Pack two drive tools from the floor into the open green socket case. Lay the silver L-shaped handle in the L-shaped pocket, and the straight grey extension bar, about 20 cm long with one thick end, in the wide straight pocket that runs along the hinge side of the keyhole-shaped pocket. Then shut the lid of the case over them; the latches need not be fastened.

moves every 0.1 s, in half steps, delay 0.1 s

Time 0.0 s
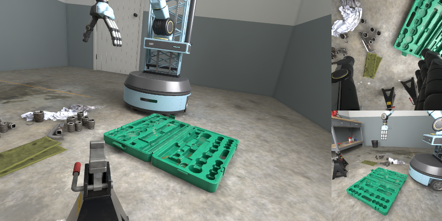C518 R414499516500600500598500481153t500408676i530590678m500590678r470590678e449359600

hold
Ri500503499r500503499
Ri500513494r500513494
Ri500520490r500520490
Ri500528483r500528483
Ri500522485r500522485
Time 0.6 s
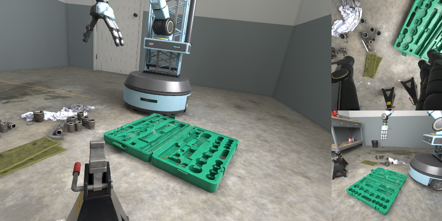C518 R414499516500600500598500481153t500408676i530606671m500590678r470606671e449359600

Ri500512491r500512491
Ri500506495r500506495
hold
hold
R500506500i500502498r500502498
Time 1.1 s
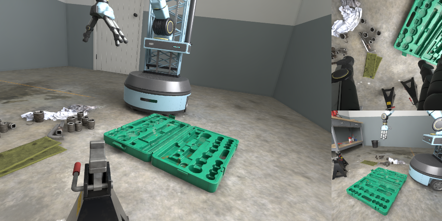C518 R414499516500600500598500481153t500407676i530623659m500590678r470623659e449359600

R500520500e500518500
R500538500e500536500
R500550500i500503497r500503497e500548500
R500550500i500503497r500503497e498548498
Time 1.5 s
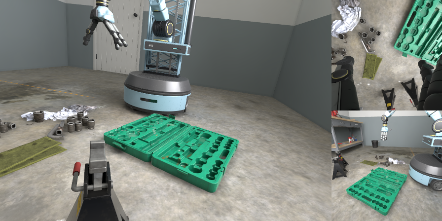C518 R414504516500600500598500481153t500407676i530622659m500590678r470622659e449363599

R500548500e500546498
R500538500e502540504
R500520500e504528506
hold
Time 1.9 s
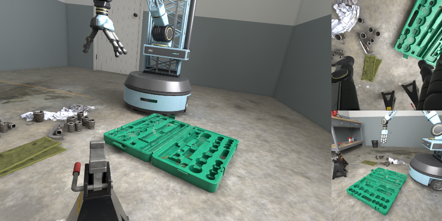C518 R414513516500600500598500481153t500407676i530622659m500590678r470622659e449372599

hold
hold
hold
R498508498496502504500t500501500i500503498m500499500r500503498
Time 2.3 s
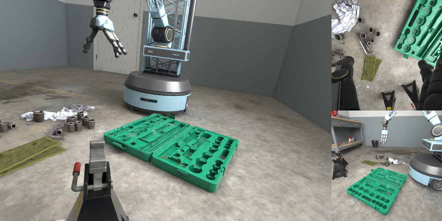C518 R414513516500600500598500481153t500407676i530622659m500590678r470622659e449374600

R496516496492506506500t500504500m500496500
R496526494488508510500t500508500m500492500
R492532492484512515500t500510500m500491500
R494538490481512517500t500511499m500490499
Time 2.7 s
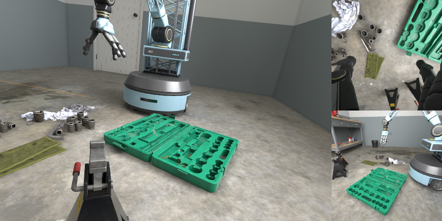C518 R413517515495600495597504476147t500413676i530624657m500584679r470624657e451373599

R490540490479514519500t500509499m500490499
R492542490479514519500t500507500m500490500
R492542490479514519500t500506500m500490500
R492542490479514519500t500506500m500489500
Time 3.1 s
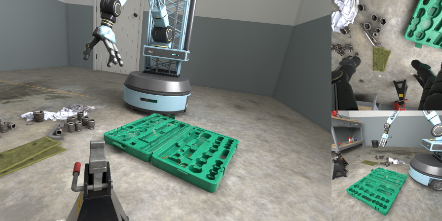C518 R411526512482597482593511466124t500424676i530625657m500571678r470625657e457374596

R492542488479514519500t500507500m500488500
R492540488481512519500t500508500m500488500
R492536490483512519500t500508499m500489500
R494534490483512517500t500508500m500489500
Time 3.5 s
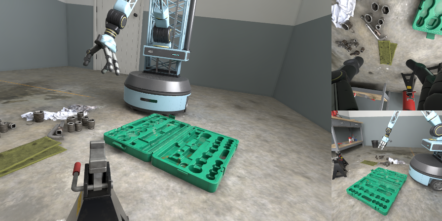C518 R409534510468590471588517455102t500432676i530625657m500557678r470625657e469378586

R494536490483512517500t500509500m500489496
R492540488481514519500t500509500m500488491
R492542488481514519500t500510500m500488487
R490546486479516519500t500510500m500490486
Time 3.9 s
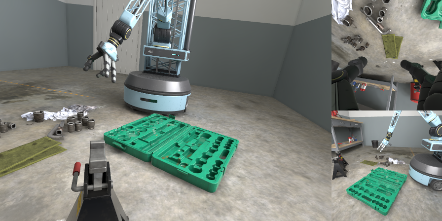C518 R407542507456582464581519445077t500441676i530625657m500542672r470625657e487388574

R485550484479518519500t500509499m500490491e600606431
R487556482479518517500t500509494m500490495e594618435
R483560483480520515500t500510490e584624441
R485566478480522513500t500511485m500497499e568624448
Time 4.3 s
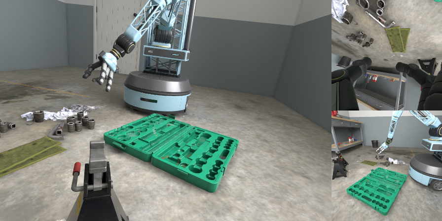C518 R404552504443572460571518432053t500453673i530625657m500529660r470625657e505407560

R481572477482524509500t500511487m500498500e542618455
R481576477484526503500t500510491e523610461
R479580477486526498500t500508496e513602468
R481578475488526494500t500507499e507600472
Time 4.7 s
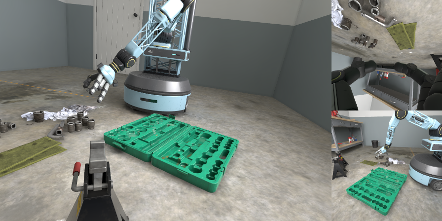C518 R399566500434565463557512419037t500466658i530625657m500526660r470625657e514430551

R479578475490524488500t500495504i500499501m500496499r500499501e495586476
R479574475491524484500t500501501i500501500m500501500r500501500e475572479
R477572477493522482500t500503500m500501500e455552481
R479570477495522480500m500501500e445542484
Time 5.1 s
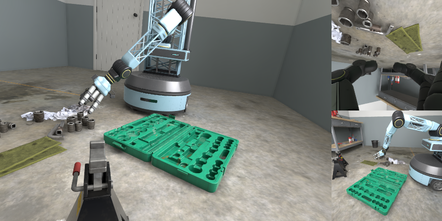C518 R395582495433568470542502409034t500468659i530625656m500525660r470625656e514448546

R479566477495522478500i500499501r500499501e441536486
R479566477495520478500
R479562479495518478500
R481556483495516482500e440532492
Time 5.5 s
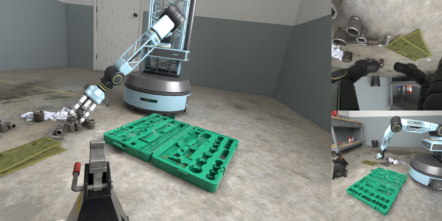C518 R391596490439576478528494404031t500472658i530624657m500526660r470624657e504458543

R485544484495514484500e450522496
R492532490498510488500e464516497
R496516494e478506499
R498504498e492498500
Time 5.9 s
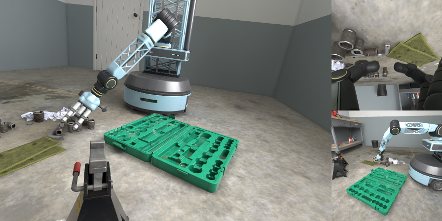C518 R389604487445581482518490402031t500472658i530624657m500526660r470624657e495464542

Re494496500
hold
hold
hold
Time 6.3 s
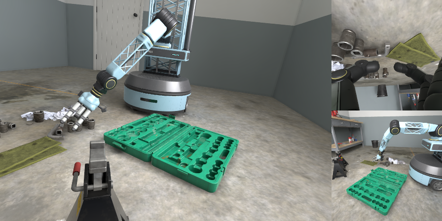C518 R388605487445582482518490402031t500472658i530624657m500526660r470624657e494464542

R492514496
R480532491
R463558485
R453572482
R449580484
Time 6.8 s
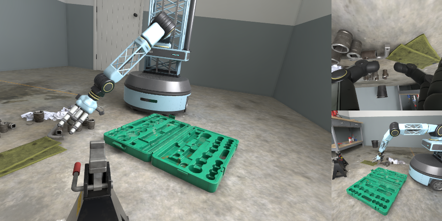C518 R385611485445582482518490402031t500472658i530624657m500526660r470624657e490471542

R455574483
R466564487
R476554491
R482542493
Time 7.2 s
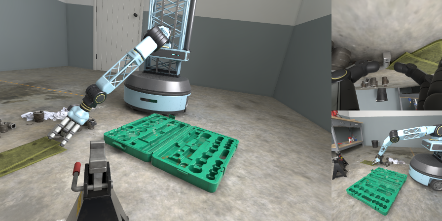C518 R376626482445582483517491402031t500472658i530624657m500526660r470624657e482490543

R488536494
R492520496
hold
hold
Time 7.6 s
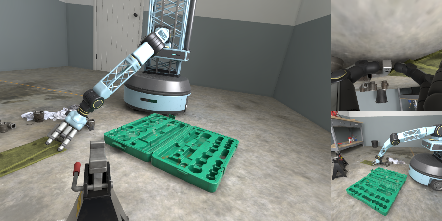C518 R373631481445582482518490402030t500472656i530626656m500526660r470624657e479496545

R502504500i500498501
R506498502t500499502m500499500
R506496502t500502501i500499501m500495500
Rt500504500
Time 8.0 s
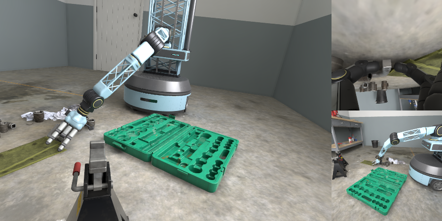C518 R373631481445582482518490402030t500472657i530625656m500526660r470624657e479495544

Rt500505500m500495500
Rm500495500
Rt500503500m500495500
Rt500503500m500495500
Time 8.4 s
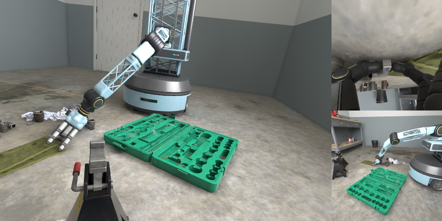C518 R374631482445582482518490402021t500476658i530625656m500520660r470624657e479495544

Rt500503500m500501500
Rt500504500
Rt500503498i500498501m500492496r500499501
R502500500t500507495i500495505m500484492r500495504
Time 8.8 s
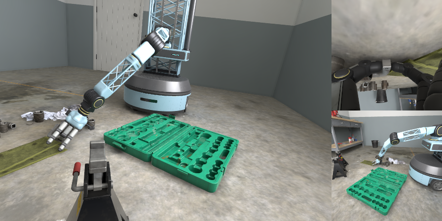C518 R374631482445581482518490402017t500479658i530625657m500519660r470624657e480495544

Rt500510493i500493506m500478488r500491507
Rt500511494i500493506m500480489r500492507
Ri500493506r500492506
R498498500t500512494i500492506m500480489r500492506
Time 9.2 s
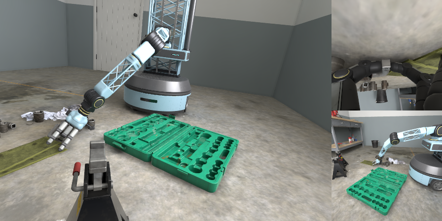C518 R374631481445581481518489402014t500479658i530622659m500516660r470616664e480495544

R490482500r500492505
R480462499t500513493i500492506r500492505
R466444495500500502500i500492506m500479488r500492505
R454434494496500504500i500492505r500492504
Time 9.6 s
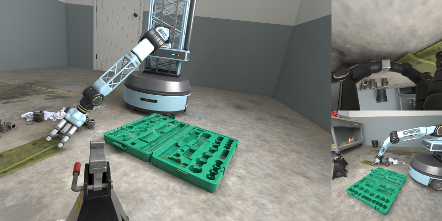C518 R372626481445582481518490402014t500479658i530615665m500516660r470606671e478491544

R446428498488502506500i500492505r500494503
R446430506480502507500i500492505r500496502
R451432518472502507500i500492505r500495502
R459436525466504509500t500512494i500492505
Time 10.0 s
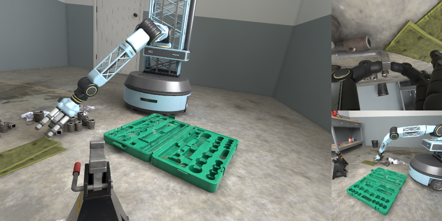C518 R361612481442577475517481403013t500480657i530605671m500516661r470599674e472480543

R467438535462504507500i500493504
R475442539460504503500
R475440545458502501500
R480444547458502499500
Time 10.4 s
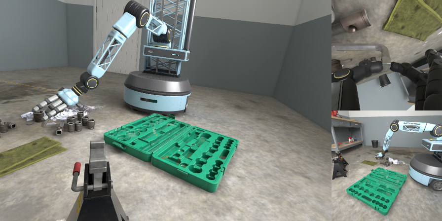C518 R355600488438566458515458411013t500480657i530598675m500516661r470595676e452458548

R485424539468498493500
R493400522480492487500
R504378506491488482500
R518382499499488478500
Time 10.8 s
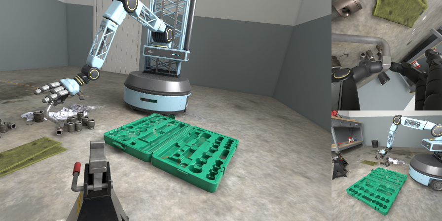C518 R353584494442560444514440421012t500480658i530597676m500515661r470595676e433440560

R550404490503490478500
R582434485503492476500
R607468478501496478500
R611484478499500480500
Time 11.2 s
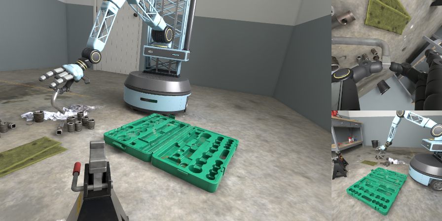C518 R365567492455568442510439421013t500479658i530597676m500515661r470595676e429418571

R617496476501500480500
R617496480501500480500
R617494480501502482500
R617498480499502482500
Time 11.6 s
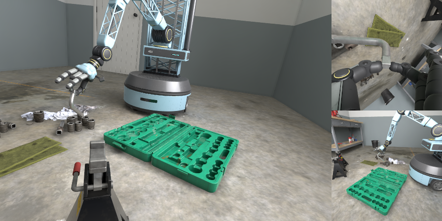C518 R389567488464573442501438421013t500479658i530597676m500515661r470595676e436412571

R615498478499500482500
R613498480499500482500e526488495
R617496478499500482500e526488495
R615498480499502482500
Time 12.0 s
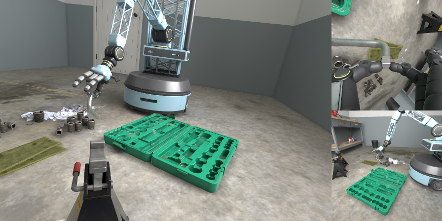C518 R413567484473576442493438422013t500479658i530597676m500515661r470595676e445408568

R617500478497502480500
R617500478497500480500
R615500480497500482500
R617500480497500482500
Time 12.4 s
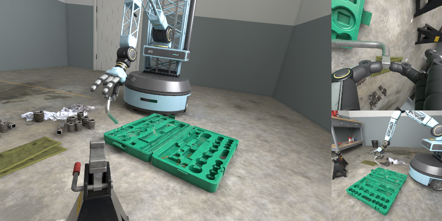C518 R437567479482578441485438423013t500479658i530597676m500515661r470595676e451407566

R617502480497500482500
R615504480495502482500
R615504480493500482500
R615504480493500482500
